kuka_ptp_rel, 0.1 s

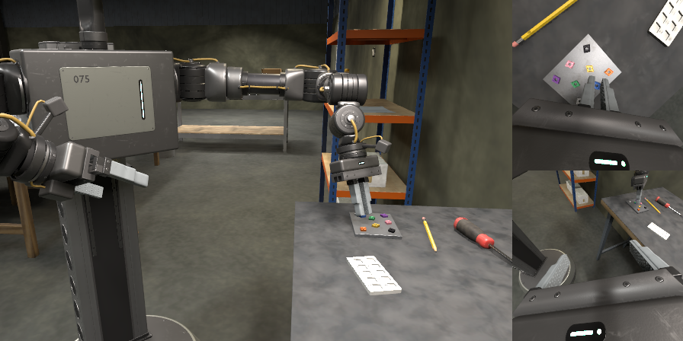R joints 71 46 -56 109 -63 30 -140, 476 -118 175, -16 85 -50, 88 35 32, 110. L joints 87 55 -86 94 -71 -12 -64, 609 391 44, 37 -8 -92, -20 -98 0, 12. Torso joints 680. Camera 1089 -309 377, -75 60 -28, 62 78 0

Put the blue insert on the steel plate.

L: PTP_REL {A1 -0.25, A2 0.09, A3 -0.04, A4 0.04, A5 0.26, A6 -0.13, A7 -0.11}
L: GRIP(9.4)
